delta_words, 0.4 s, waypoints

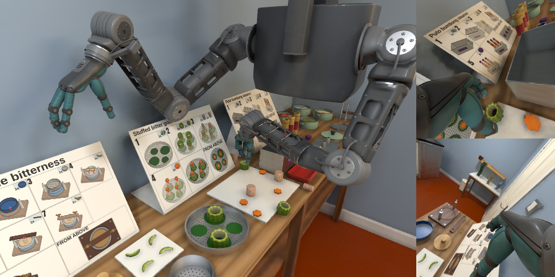R -278 203 574, 0 100 0, -63 0 -77, 96, tips 15 -12 123, 21 106 124, 4 106 125, -13 107 122. L 160 518 1004, 0 100 0, 16 0 -99, 66, tips 15 -6 124, 24 -87 125, 7 -87 125, -10 -40 66. Camera 1427, 0 40 92, 100 0 0

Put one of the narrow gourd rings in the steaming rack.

R right 0t500500500i500500500r500500500 L right 1 down 23 near 3 tipaway 0 close 11t500494500i500506500m500505500r500500500
